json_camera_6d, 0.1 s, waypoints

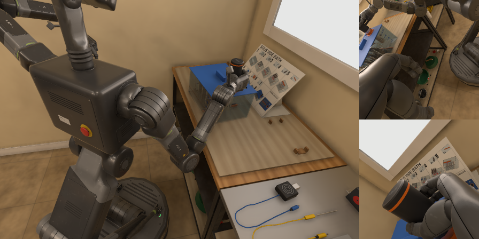R 270 -230 938, -5 -61 79, 100 -3 4, 48, tips 14 12 124, 20 75 125, 4 75 125, -13 76 122, -28 75 109. L -475 -313 1015, -3 75 66, -84 -38 39, 68, tips 15 -5 124, 24 -88 125, 6 -89 126, -10 -40 66, -22 -39 60. Base. Camera 719, 4 -75 -66
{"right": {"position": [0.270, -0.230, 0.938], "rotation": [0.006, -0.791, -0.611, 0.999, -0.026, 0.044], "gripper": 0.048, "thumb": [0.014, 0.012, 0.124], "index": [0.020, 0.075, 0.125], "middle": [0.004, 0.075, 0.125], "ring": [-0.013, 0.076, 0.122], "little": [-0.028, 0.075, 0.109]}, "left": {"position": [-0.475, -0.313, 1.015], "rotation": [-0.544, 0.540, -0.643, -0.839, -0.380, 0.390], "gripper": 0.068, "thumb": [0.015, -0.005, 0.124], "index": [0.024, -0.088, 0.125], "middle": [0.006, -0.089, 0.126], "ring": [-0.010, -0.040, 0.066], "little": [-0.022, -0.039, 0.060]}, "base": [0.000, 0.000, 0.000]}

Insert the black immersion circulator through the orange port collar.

{"right": {"position": [0.269, -0.225, 0.942], "rotation": [0.012, -0.798, -0.603, 0.999, -0.019, 0.045], "gripper": 0.033, "thumb": [0.017, 0.056, 0.112], "index": [0.021, 0.051, 0.119], "middle": [0.005, 0.060, 0.120], "ring": [-0.012, 0.070, 0.121], "little": [-0.027, 0.072, 0.109]}, "left": {"position": [-0.475, -0.313, 1.015], "rotation": [-0.544, 0.538, -0.645, -0.838, -0.382, 0.388], "gripper": 0.068, "thumb": [0.014, -0.005, 0.124], "index": [0.024, -0.089, 0.125], "middle": [0.006, -0.089, 0.126], "ring": [-0.010, -0.040, 0.066], "little": [-0.022, -0.039, 0.060]}, "base": [0.000, 0.000, 0.001]}
